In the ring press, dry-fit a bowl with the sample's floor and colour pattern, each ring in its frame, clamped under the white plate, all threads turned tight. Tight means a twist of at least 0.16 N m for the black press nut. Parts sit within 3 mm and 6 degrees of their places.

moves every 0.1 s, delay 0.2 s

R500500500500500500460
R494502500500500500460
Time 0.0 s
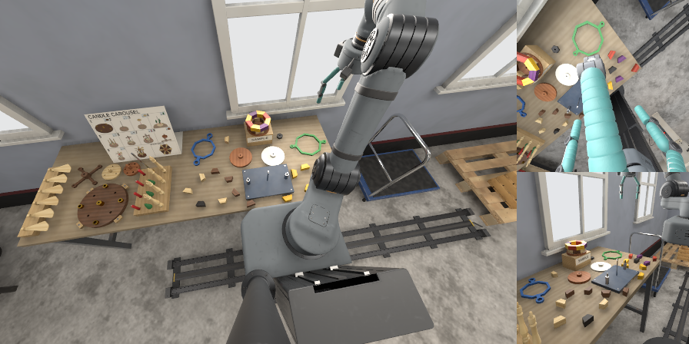C562 R574614394501600500599499515128e559540337

R484506501500500501460
R470512502500500501460
R458518502499500500460
R448522502500500499460
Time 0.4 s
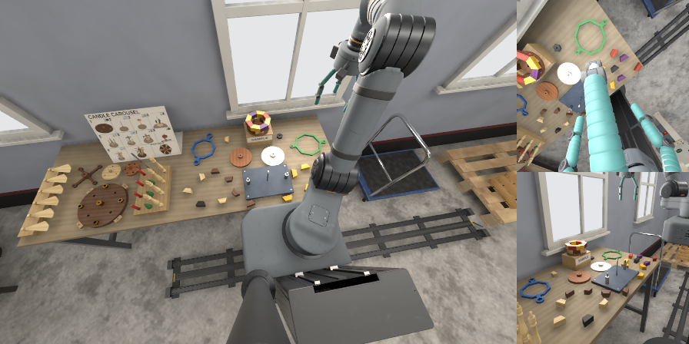C562 R569616394500600500599500514111e557539337

R444525503500500500460
R444527503500500500460
R445529503500500500467
R446530502
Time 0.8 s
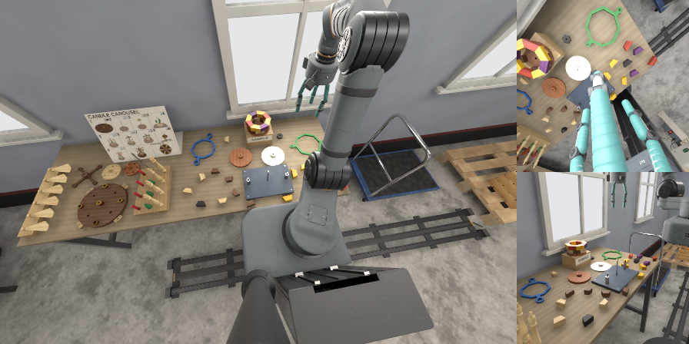C562 R550625395500600500599500514079e547539338

R446531502
R447533503
R449535503
R450536503
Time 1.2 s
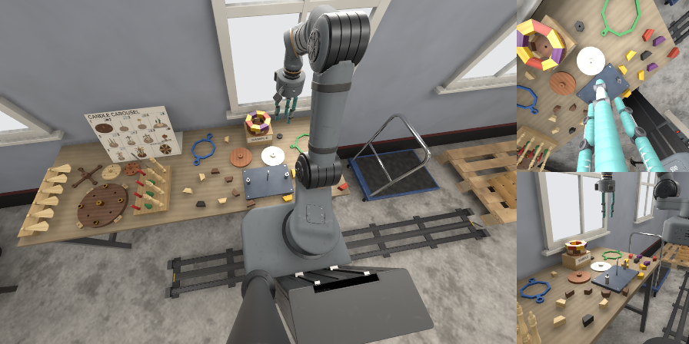C562 R523640397501600500599499515046e534541344

R452537503
R455538503
R459538502
R461539503
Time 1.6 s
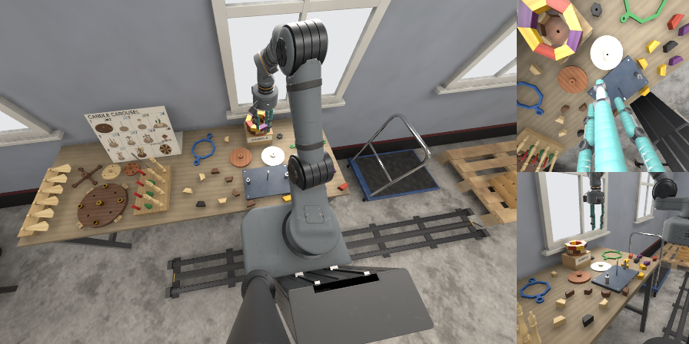C562 R501656398501600499599499515046e519547353

R463541503
R466542503
R471541503
R476539502
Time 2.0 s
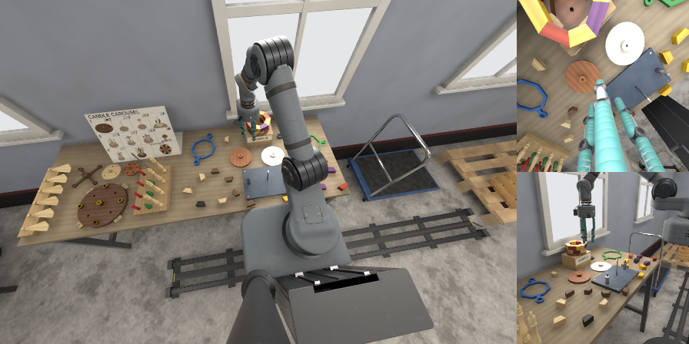C562 R484674399501600499599500515046e505558361

R480539502
R483539502
R486540502
R489540502
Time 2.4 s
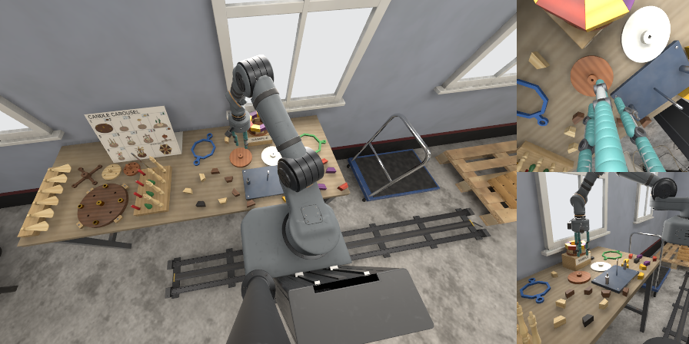C562 R474692400500600499599500515046e494572367

R492541502
R495536502
R498527501
R500516501
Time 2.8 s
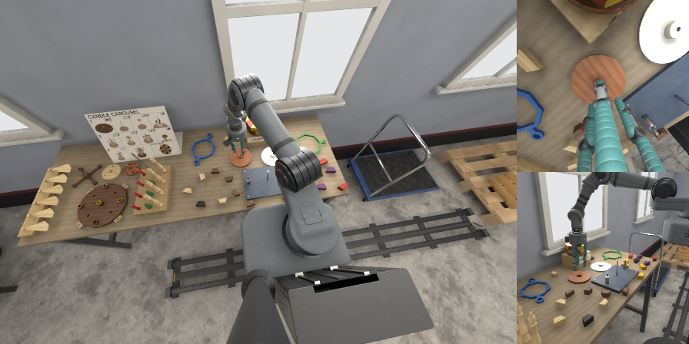C562 R469710400500600499599500515046e488587370

hold
hold
R500500500
hold
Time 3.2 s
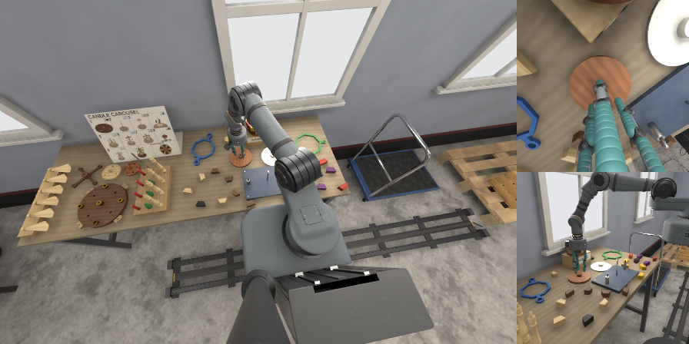C562 R468715401500600500599500515046e487594371

R500507501
R500516503
R500520503
R500518501
R500511500
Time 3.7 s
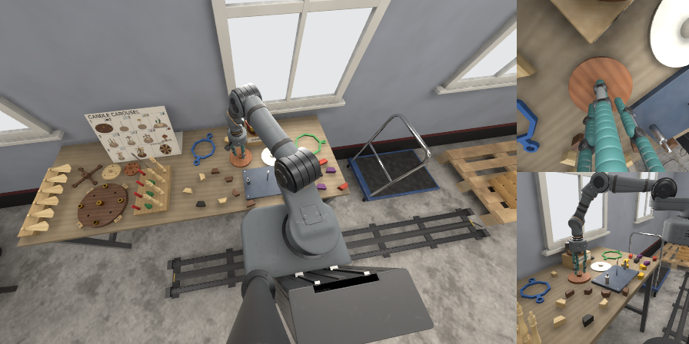C562 R468717401500600500599500515046e487597372

hold
hold
R500501501500501500478
hold
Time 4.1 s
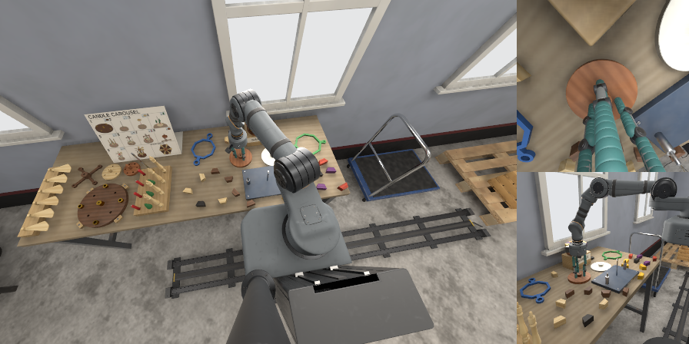C562 R468724402500600500599500515046e486602373

hold
hold
hold
hold
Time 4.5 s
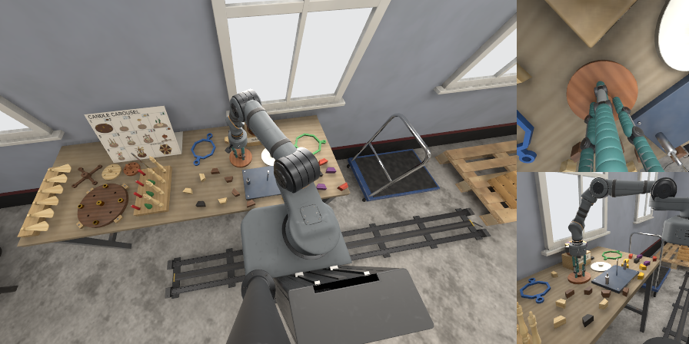C562 R468724402500600500599500514039e486602372

hold
hold
hold
R500500500500500500504
